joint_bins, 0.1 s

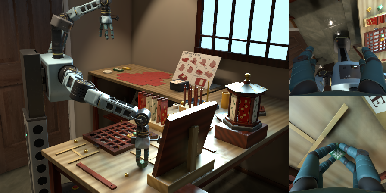R joints 70 101 -93 68 103 -71 85, 265 -704 27, 0 0 -100, -51 -86 0, 4, tips 19 -10 130, 19 11 131, -19 11 130, -19 -12 130. L joints 164 11 -135 64 -20 111 -54, 396 113 503, 0 0 -100, 0 -100 0, 112, tips 19 66 131, 19 -66 131, -19 -66 131, -19 66 131. Torso joints 666. Base. Camera -323 -1882 765, 43 85 -30, 89 -45 2

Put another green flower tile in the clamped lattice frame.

128 128 129 128 127 127 128 0 128 128 128 128 128 128 128 128 128 128 128 128 128 128 128 128 128 128 128 255 128 128 128 128 128 128 128 128 128 128 128 128 128 128 128 128
